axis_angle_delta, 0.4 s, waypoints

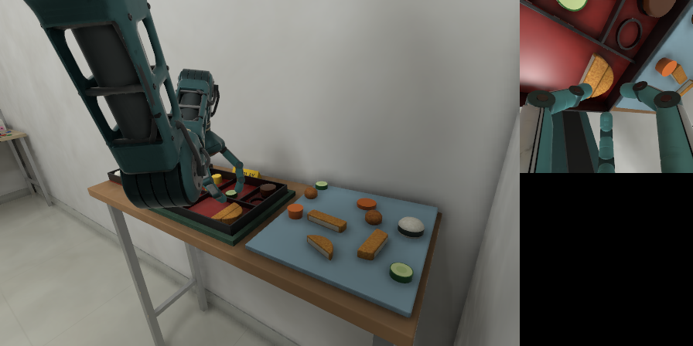R 354 169 72, 2 -43 -90, 1 -90 44, 43, tips 0 -30 152, 26 15 153, -26 15 152. Base. Camera -25 -260 345, 71 60 -38, 61 -78 -9

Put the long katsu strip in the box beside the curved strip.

position: 2.4 -5.7 2.0; rotation: 0.54 -0.14 -0.83 11.9; gripper: 4.3; thumb: 0.0 0.0 0.0; index: 0.0 0.0 0.0; middle: 0.0 0.0 0.0
base: 0.0 0.0 0.0
